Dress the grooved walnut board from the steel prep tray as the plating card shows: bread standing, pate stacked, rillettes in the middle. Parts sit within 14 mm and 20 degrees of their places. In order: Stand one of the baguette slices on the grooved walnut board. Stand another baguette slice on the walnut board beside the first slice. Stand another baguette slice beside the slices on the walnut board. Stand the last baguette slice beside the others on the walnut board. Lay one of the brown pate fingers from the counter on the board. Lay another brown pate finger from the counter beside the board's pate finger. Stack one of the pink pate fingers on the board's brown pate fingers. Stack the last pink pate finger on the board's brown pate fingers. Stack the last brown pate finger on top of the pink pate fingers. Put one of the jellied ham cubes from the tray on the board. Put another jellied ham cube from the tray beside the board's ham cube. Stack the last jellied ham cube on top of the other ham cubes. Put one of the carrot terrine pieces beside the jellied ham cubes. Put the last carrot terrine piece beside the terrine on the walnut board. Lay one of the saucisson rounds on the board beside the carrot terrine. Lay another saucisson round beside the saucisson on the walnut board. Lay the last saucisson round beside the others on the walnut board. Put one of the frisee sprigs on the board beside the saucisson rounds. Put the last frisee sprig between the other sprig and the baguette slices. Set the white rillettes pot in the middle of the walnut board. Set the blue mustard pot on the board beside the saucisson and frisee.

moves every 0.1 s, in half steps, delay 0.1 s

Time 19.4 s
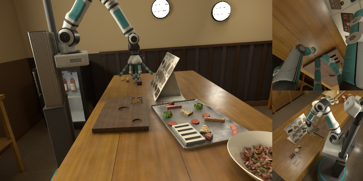C517 R494564546500600492498492400026t500479647i613464629m513517646r487517647l387463629e436418550

R499498605t500499500m501501500
R499500605499500502500t500499500
R499500602499500502500t500499500r500501500
R502498602498500499500m500501500
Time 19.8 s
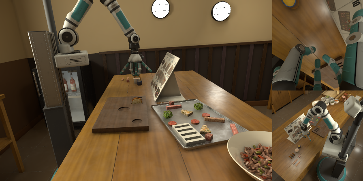C517 R494564569499599490498490401029t500478647i613464629m513518646r487518647l387463629e436419562

R499498602498500499500t500499500r499501500
R499498602497498500500m500501500
R499498602t500499500m501501500r499501500
R500498603500500500500t500499500
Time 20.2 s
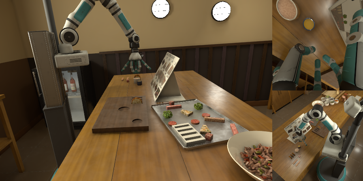C517 R494564593500599487498487401031t500477647i613464629m514519646r486519647l387463629e437421574

R500498603498500499500t500499500m501501500r499501500
R500500600497500500500t500499500
R500500600t500499500m501501500r499501500
R500498600498500499500t500499500
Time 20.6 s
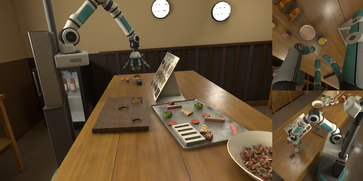C517 R494564616500599484498484401033t500476647i613464629m514520646r485520647l387463629e437426585

R498498599498500499500t500499500m501501500
R498500596497500500500t500499500r500501500
R500502593t500499500
R501504589500500500500
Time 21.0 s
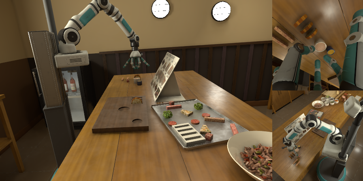C517 R494565638500598482498482402035t500474647i613464629m515521646r485521647l387463629e437434597

R500506583498500499500t500499500m500501500r499501500
R499512578
R499518563500500500500
R500522542500500500500
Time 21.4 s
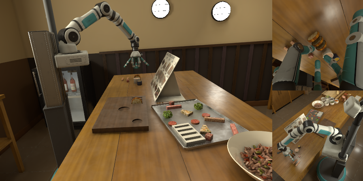C517 R494567657500598480498480402037t500473647i613464629m515522646r484522647l387463629e438444607

R499518522
R497508508
hold
hold
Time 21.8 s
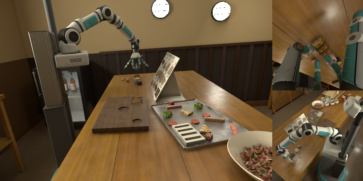C517 R494571661500598480498480402037t500473647i613464629m515522646r484522647l387463629e439451611

R500498497
R500504497
R501516496500498500500
R502528494500496500500
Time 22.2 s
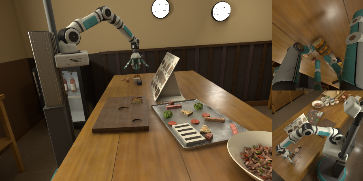C517 R494572661500598480498480402037t500473647i613464629m515522647r484522647l387463629e439451611

R502540494501496498500
R499542494501496498500
R498536496
R500526497
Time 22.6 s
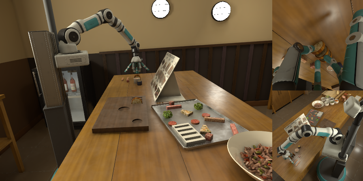C517 R495581661501598480501480402037t500473647i613464629m515522647r484522647l387463629e440455613

R498522496
R498516496t500503500m499497500r502497500
R500510497t500505500m497496500r503496500
Rt500505500r503496500
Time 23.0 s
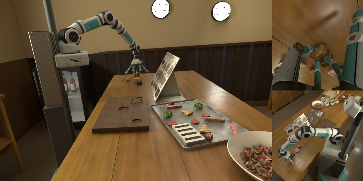C517 R495585661501598480501480402035t500475647i613464629m515521647r485521647l387463629e441459614

Rt500505500m497496500r503495500
Rt500505500m497496500r503495500
Rt500505500m497496500r503495500
R497498498t500505500m497496500r504495500
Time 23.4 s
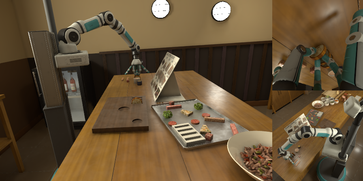C517 R495586661501598480501480402022t500481647i613464629m511516647r488515647l387463629e442459614

Rt500505500m497495500r504495500
Rt500505500m497495500r504495500
Rt500505500m497495500r504495499
Rt500500499r501499499
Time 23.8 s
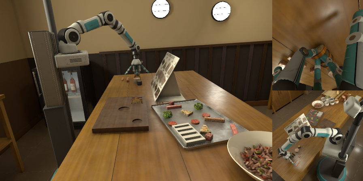C517 R495586661501598480501480402011t500486647i613464629m508512647r492511648l387463629e441459614

Rt500504497m498497497r503496497l501500501
R500498497t500508495i497501502m496495496r504494496l504501503
Rt500511494i494502506m496494495r505492495l506502505
Rt500510495i494502505l506502505
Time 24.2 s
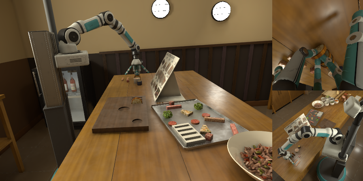C517 R495586661501598480501480402009t500487647i611464631m507510647r493510647l390464632e441459614

Ri494502505l506502505
Ri494502505l506502505
R498496496i494502505l506502504
Ri494502504l506502504
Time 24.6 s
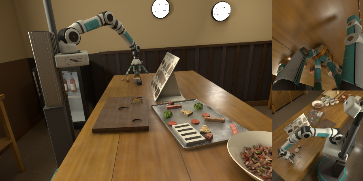C517 R495586661501598480501480402008t500488646i604467637m507510646r493510647l397466637e441459614

Rl506502504
R498498496r504492495l507502504
Ri496501502l506502504
R500496497i495501503
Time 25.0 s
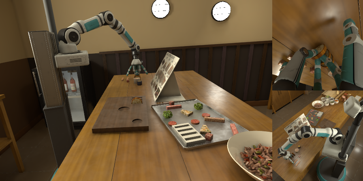C517 R495586660501598480501480402008t500488647i598468641m507510646r493510647l405469642e441459614

R500480497i494502503r503492496l503501502
R499460494l501501500
R497438480
R498424464i497501501m497493496
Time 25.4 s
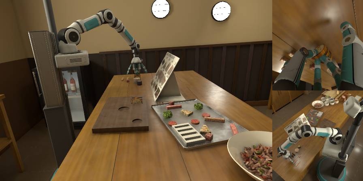C517 R495580660501598480501480402008t500488647i592470644m507510646r493510647l408470644e441456613

R500432438499500502500l502501501
R500450414
R499466401497500500500
R497478397
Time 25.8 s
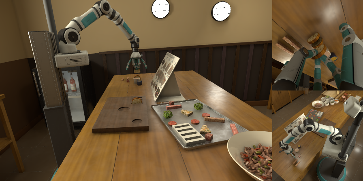C517 R495567642501598480501480402008t500487647i589471645m507510646r493510647l410471645e438439601

R498488396
R499492394497500500500
R497496393
R497498393497502500500
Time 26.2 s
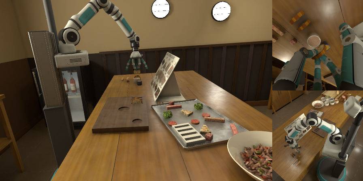C517 R495565622500598479501479402008t500487647i589471645m507510646r493510647l410471645e438432593

R497498393497502500500
R497498393497500500500
R497498393496500499500
R497498393
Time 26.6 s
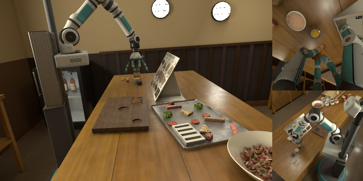C517 R495565599500597477501477403008t500487647i589471645m507510646r493510647l410471645e438426583

R497498393497500500500
R497498393
R497498393497502500500
R497498393
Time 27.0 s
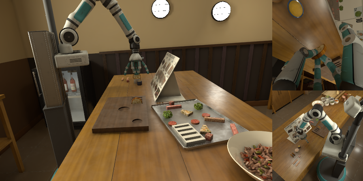C517 R495565575500597476501476403008t500487647i589471645m507510646r493510647l410471645e438422572

R497498393496500499500
R497498393
R497498393m498493497r502492496l501500500
R497498393497500500500
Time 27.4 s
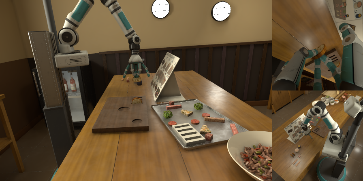C517 R494565552500597474500474403008t500487647i589471645m507510646r493510647l410471645e438420561

R497498393
R499500394496502499500
R497500397
R497500400
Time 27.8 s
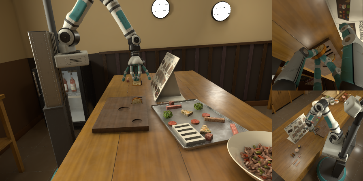C517 R494565529499596473499473404008t500487647i589471645m507510647r493509647l411471645e439420550

R498504406
R498508410497500500500
R497512417
R499518426496500499500
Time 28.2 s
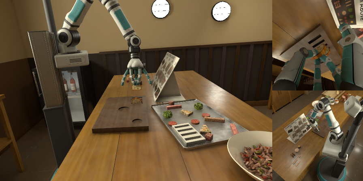C517 R494567508499596472499472404008t500487647i589471645m507510647r493509647l411471645e440421540

R497526439
R497534452
R498538472
R498534489
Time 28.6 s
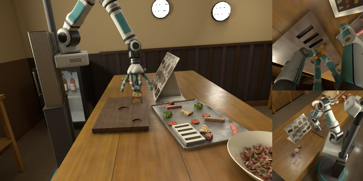C517 R494574496499596471499471404008t500487647i589471645m507510647r493509647l411471645e443426532

R497520498
hold
hold
hold
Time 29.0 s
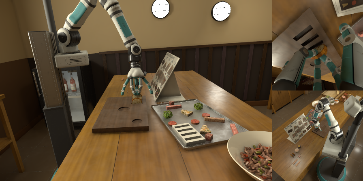C517 R494578495499596471499471404008t500487647i589471645m507510647r493509647l411471645e446430531

hold
hold
R499498502
R498500503
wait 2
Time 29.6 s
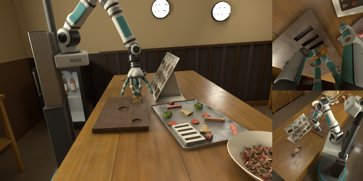C517 R494578495499596471499471404008t500487647i589471645m507510647r493509647l411471645e446429531

hold
R497502505
R496504509499502502500
R496506509
R498506506
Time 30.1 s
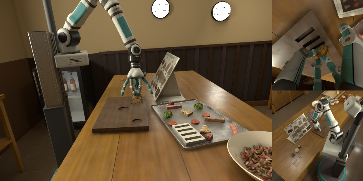C517 R494579497498595470499470405008t500487647i589471645m507510647r493509647l411471645e447430532

R498506506
R498504506503500500500
R497504500507500500500
R497502493513500499500
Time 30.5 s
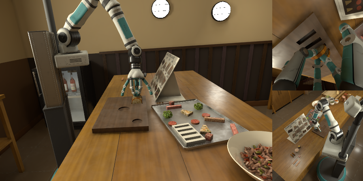C517 R494580498498596471499471404008t500487647i589471645m507510647r493509647l411471645e448431532

R498502489521500498500
R498502486526500499500t500510494m498493496r501492496
R497504483527500500500
R499506484527500500500
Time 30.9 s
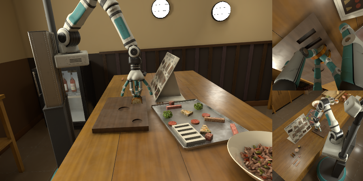C517 R493581496498599487499487401008t500487647i589471645m507509646r493509647l411471645e446431526

R498506489521500498500
R497504493514500498500
R497500498
R498498499503500500500
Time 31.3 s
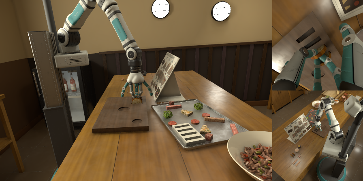C517 R494583494499600501499501400008t500487647i589471645m507509646r493509647l411471645e446434520

hold
hold
Rt500508496m499495498r501494498
R497496500t500503498m500498499r500498499
Rt500499500m500501500r500500499
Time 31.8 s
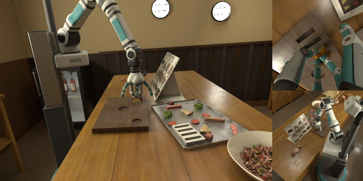C517 R494582494499600501498501400008t500487647i589471645m507509646r493509647l411471645e446434519

Rr500501500
Rm501501500r499501500
Rt500499500
Rt500497500m502502500r498502500
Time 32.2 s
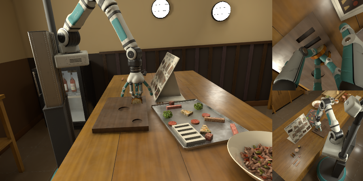C517 R494582494499600501498501400011t500485647i589471645m508511647r492510647l411471645e446434520

R497488500t500495500i508497496m503504500r496505500l492497496
R497470500t500497500i513496493r497504500l485495491
R496450512i513496492l484495490
R497436532497500500500i513496491l486495490
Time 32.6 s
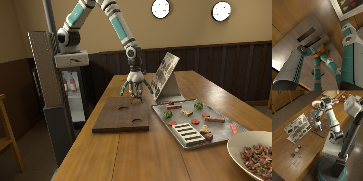C517 R494579494499600501498501400020t500481647i596469642m510514646r489514647l404469642e444432520

R498438558i511496492m501501500r500501500l491497493
R499452580497500500500t500500499i508497493l493498494
R497470594497500500500t500499499i505498496m501501500r499501500
R498482599497500500500
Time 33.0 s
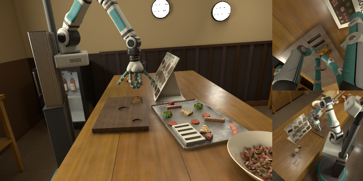C517 R494567505499600499498499400022t500481647i611464631m511515647r489515647l390464632e438423530

R500488600497500500500i504499496m501501500r499501500
R499494602496500499500i503499497
R497496601t500499500r499501500
R497498601498500499500m500501500
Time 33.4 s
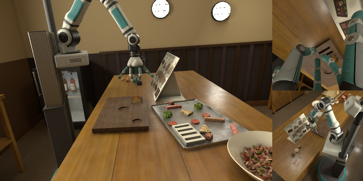C517 R494565527499600496498496400024t500480646i611464631m512516647r488516647l388464629e437419542

R499498602498500499500t500498500m501501500r499501500
R499500602497500500500t500499500
R497500601497500500500t500499500m501501500r500501500
R497500601497498500500r500501500
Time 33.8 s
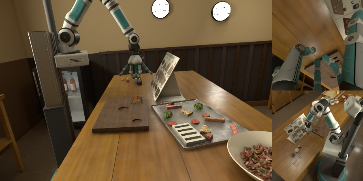C517 R494565550499600493498493400027t500478646i611464631m513517647r487517647l388464629e437418553

R499498602498500499500t500499500m500501500r499501500
R500498600498500499500m500501500
R498498599497500500500t500499500m501501500r499501500
R497500601497500500500
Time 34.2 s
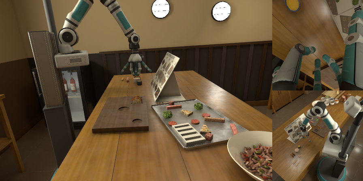C517 R494565573500599490499490401029t500477646i611464631m513518647r487518647l388464629e437419565

R500500600t500499500m501501500r499501500
R500498600497500500500
R498498599497500500500t500498500m501501500r499502500
R498500599498500499500r500501500
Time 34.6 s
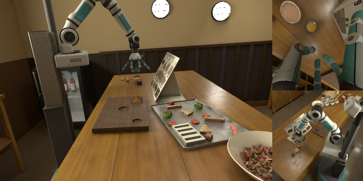C517 R494565596499599487498487401031t500476646i611464631m514519647r486519647l388464629e437423577

R498500599498500499500m501501500r500501500
R498498599497500500500
R499498598497500500500t500499500m500501500r499501500
R500500593m500501500
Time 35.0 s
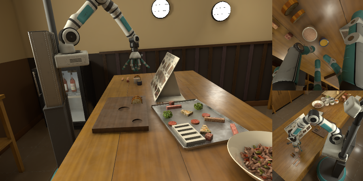C517 R494565618499599484498484401034t500475646i611464631m515520647r485520647l388464629e437428588

R499502588498500499500r499501500
R499504585497500500500
R499508580497500500500t500499500m501501500
R498514575r500501500
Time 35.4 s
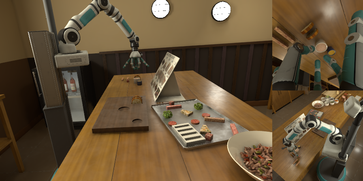C517 R494566639499598481498481402035t500474646i611464631m515521647r485521647l388464629e438436599

R497518559
R498522538500500500500
R499518519
hold
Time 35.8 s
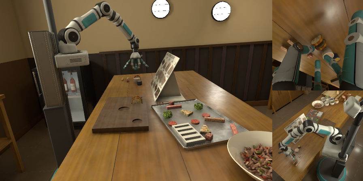C517 R494570652499598480498480402037t500473646i611464631m516522647r485522647l388464629e439445607

hold
R500496497
hold
R501510498500498500500
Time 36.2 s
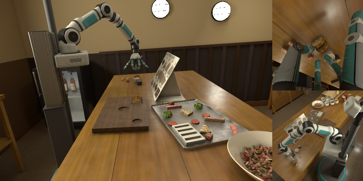C517 R494571653499598480498480402037t500473646i611464631m516522647r485522647l388464629e439446608

R503528495500496497500
R503542495500494497500
R503546495
R502544497
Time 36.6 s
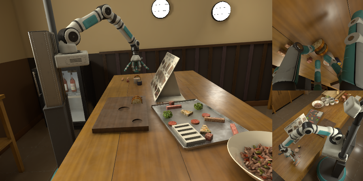C517 R495578653501598479501479402037t500473646i611464631m516522647r485522647l388464629e441451610

R500536497
R498522496t500503500m498497500r502496500
R498510496t500504500m497496500r503495500
Rt500504500m497496500r503495500
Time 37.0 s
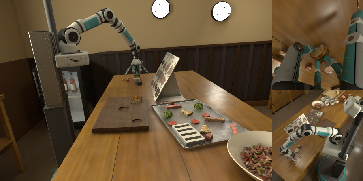C517 R495585653501598479501479402036t500474646i611464631m516521647r485521647l388464629e442455611

Rt500504501m497496500r504495500
Rt500504501m497496500r504495500
Rt500505500m497496500r504495500
Rt500506500m497496500r504495500
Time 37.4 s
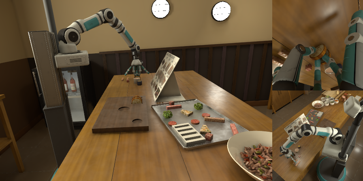C517 R495586653501598480501480402022t500480647i611464631m512516647r490514647l388464629e442455611

Rt500506499m497495499r504495499
Rt500506500m497495500r504494499
Rt500505500m497496500r504495500
Rt500500499m497496500r500499500
